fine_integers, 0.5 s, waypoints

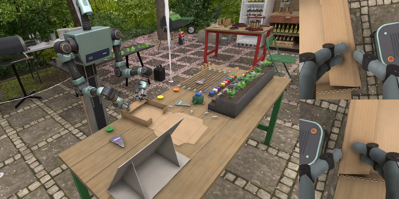R 446 -78 63, -1 56 -83, 97 22 13, 25, tips 0 -20 144, 12 14 144, -12 28 146. L 442 79 67, 2 -56 -83, -98 17 -14, 13, tips 0 16 142, 12 -11 144, -12 -18 145. Base. Camera 1465 -907 832, -59 65 -48, 76 64 -8
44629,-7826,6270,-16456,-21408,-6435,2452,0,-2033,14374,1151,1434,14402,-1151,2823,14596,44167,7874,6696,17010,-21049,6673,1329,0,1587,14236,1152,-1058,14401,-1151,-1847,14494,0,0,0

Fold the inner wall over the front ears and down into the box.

44580,-7750,6209,-16711,-21162,-6331,0,0,-209,13773,1151,219,14110,-1152,1161,14207,44160,7805,6602,17193,-20874,6571,3133,0,2533,14541,1151,-2427,14669,-1151,-2552,14653,14,7,4
